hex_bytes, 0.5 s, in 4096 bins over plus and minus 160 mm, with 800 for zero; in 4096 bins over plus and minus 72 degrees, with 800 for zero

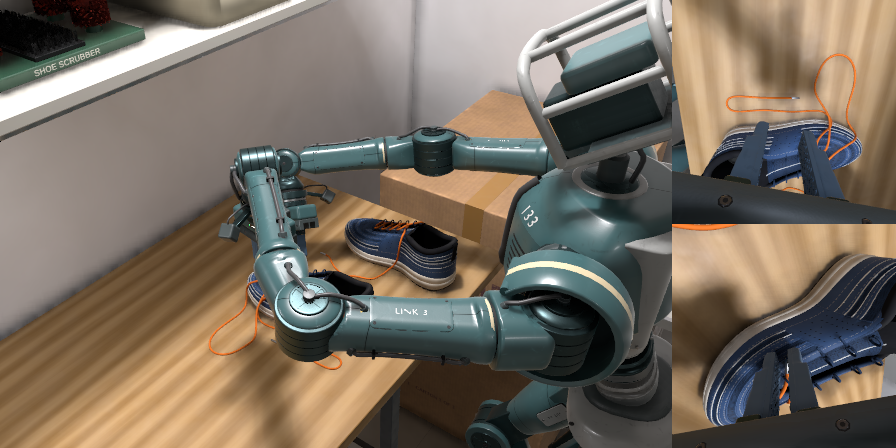R -100 840 1053, 10 84 -53, 61 -47 -63, 10. L -136 719 886, 0 100 -1, -69 1 72, 30. Base. Camera 919, -2 57 82, 100 3 0

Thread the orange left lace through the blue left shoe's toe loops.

8017F97FA7F9806818FFF800800800800800800B91800800800
